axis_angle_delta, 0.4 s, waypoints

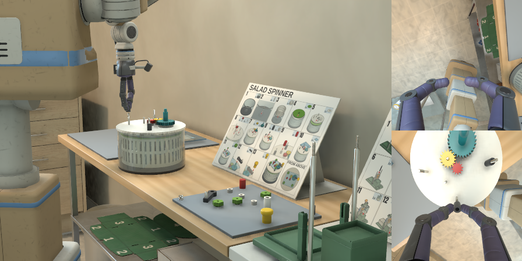R 485 -193 200, -3 -2 -100, -99 11 3, 9, tips 0 -12 146, 0 14 147. L 481 177 252, -2 1 -100, 32 -95 -2, 26, tips 0 22 130, 0 -21 130. Base. Camera -1320 -585 500, 97 9 -21, 9 -100 -1

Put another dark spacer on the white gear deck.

right position: -0.1 -0.2 0.0; rotation: -0.70 -0.23 -0.68 0.1; gripper: 0.0; thumb: 0.0 0.6 -0.2; index: 0.0 -1.0 -0.4
left position: 0.0 0.0 0.0; rotation: -0.93 0.36 -0.02 0.1; gripper: 2.7; thumb: 0.0 0.1 -0.1; index: 0.0 0.0 0.0
base: 0.0 0.0 0.0
